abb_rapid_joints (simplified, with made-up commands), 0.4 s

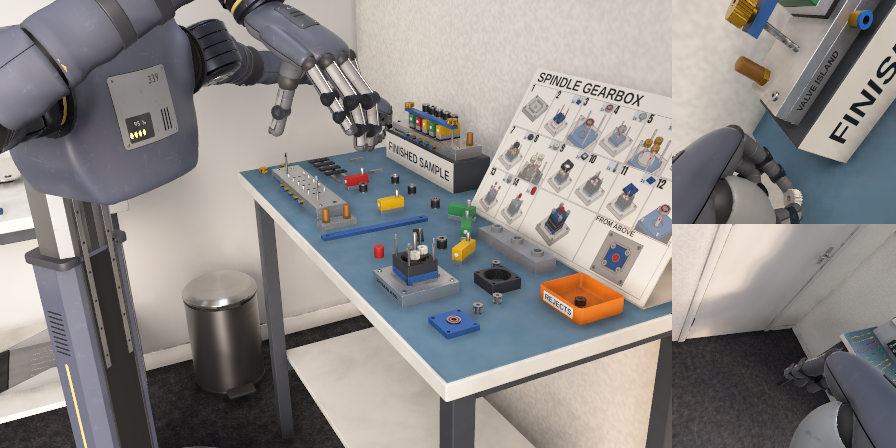R joints 100 43 -67 103 -108 97 -126, 560 -182 383, 0 0 -100, 100 0 0, 96, tips 15 -12 123, 21 106 124, 4 106 125, -13 107 122, -28 104 102. L joints 117 122 -116 49 91 -40 -39, 80 901 50, -17 20 -96, -77 -64 0, 3, tips 15 -34 124, 15 -61 125, 7 -43 68, -10 -40 61, -21 -39 55. Torso joints 744. Base. Camera 939 -806 575, -47 80 -38, 87 49 -5
T_ROB_R: MoveAbsJ [99.8,43.2,-67.3,102.5,-108.4,97.2,-125.7], v10, fine, tool0;
T_ROB_R: g_MoveTo 96.0;
T_ROB_R: Set_thumb [14.9,-12.0,123.1];
T_ROB_R: Set_index [21.1,105.6,124.2];
T_ROB_R: Set_middle [3.9,106.3,125.3];
T_ROB_R: Set_ring [-12.5,106.7,121.6];
T_ROB_R: Set_little [-28.1,104.4,102.2];
T_ROB_L: MoveAbsJ [116.9,121.6,-116.1,48.6,90.9,-40.3,-39.4], v10, fine, tool0;
T_ROB_L: g_MoveTo 3.2;
T_ROB_L: Set_thumb [14.8,-34.1,124.1];
T_ROB_L: Set_index [15.4,-61.3,125.0];
T_ROB_L: Set_middle [6.8,-43.4,67.9];
T_ROB_L: Set_ring [-9.7,-39.9,60.8];
T_ROB_L: Set_little [-21.1,-39.3,55.0];
Set_torso [744.0];
Set_base [0.0,0.0,0.0];

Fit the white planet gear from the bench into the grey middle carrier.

T_ROB_R: MoveAbsJ [99.8,43.1,-67.4,102.4,-108.4,97.1,-125.8], v10, fine, tool0;
T_ROB_L: MoveAbsJ [103.0,135.4,-105.9,74.0,86.7,-41.9,-29.9], v300, fine, tool0;
T_ROB_L: g_MoveTo 0.0;
T_ROB_L: Set_thumb [15.9,-38.1,122.7];
T_ROB_L: Set_index [16.5,-56.6,123.8];
T_ROB_L: Set_middle [6.8,-44.4,66.5];
T_ROB_L: Set_ring [-9.7,-41.0,59.0];
T_ROB_L: Set_little [-21.1,-40.3,53.5];
Set_base [0.0,-0.1,0.0];
